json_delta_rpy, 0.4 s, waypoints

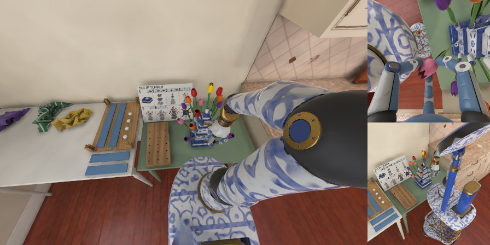R 279 -21 292, -10 16 -98, 69 -70 -19, 31, tips 0 -22 146, 21 13 146, -20 12 146. Base. Camera 12 146 866, 57 -4 -82, -7 -100 0

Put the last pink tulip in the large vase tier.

{"arm": {"position": {"x": 8.0, "y": 1.8, "z": -5.1}, "rotation": {"roll": -0.9, "pitch": -1.6, "yaw": -0.5}, "grip": 0.11, "thumb": {"thumb_x": 0.0, "thumb_y": 4.0, "thumb_z": -1.3}, "index": {"index_x": -9.2, "index_y": -4.9, "index_z": -4.1}, "middle": {"middle_x": 8.1, "middle_y": -2.1, "middle_z": -3.2}}, "base": {"forward": -0.1, "left": 0.0, "turn_left": 0.0}}
